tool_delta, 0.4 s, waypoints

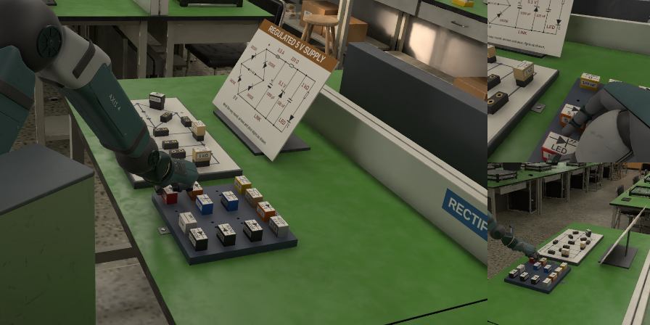R -94 636 1141, -24 81 53, 91 1 41, 15, tips 15 26 125, 15 69 125, 6 43 74. Base. Camera 664, 4 44 90, 100 -10 0

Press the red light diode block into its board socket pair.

R496500505500500500485t500505499i500496499m500500500 B500500500
